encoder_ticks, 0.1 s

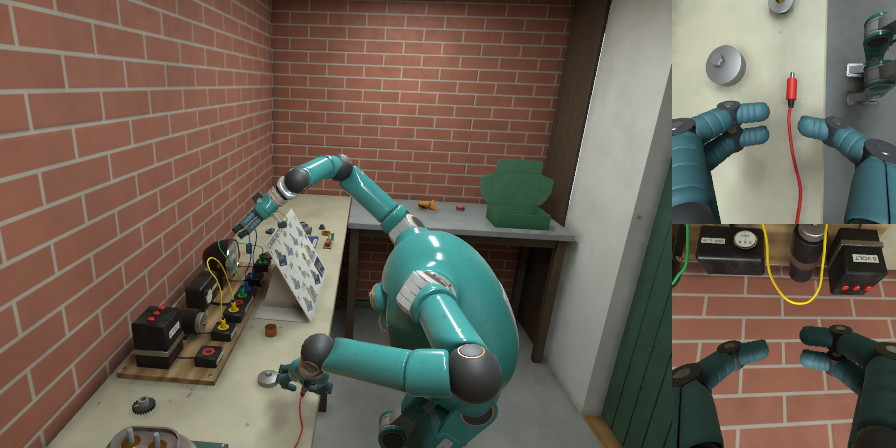R joints 148 49 -92 96 82 -73 -14, 594 -2 328, 74 7 -67, -11 99 -1, 26, tips 0 -22 130, 12 21 131, -12 21 131. L joints 140 129 -130 131 -64 54 -167, 351 311 50, 21 -55 -81, -97 -1 -25, 23, tips 0 20 130, 12 -20 130, -12 -20 130. Torso joints 416. Base. Camera 232 1186 752, 6 -95 -31, -100 -7 4
3736,2609,1002,3140,2976,1214,1883,26,0,-22,130,12,21,131,-12,21,131,3641,3515,564,3543,1316,2657,144,23,0,20,130,12,-20,130,-12,-20,130,416,0,0,2048

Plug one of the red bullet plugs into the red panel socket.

3735,2609,1002,3140,2975,1215,1883,25,0,-22,130,12,20,131,-12,22,130,3637,3487,548,3553,1308,2622,156,23,0,20,130,12,-20,130,-12,-20,130,416,0,0,2048
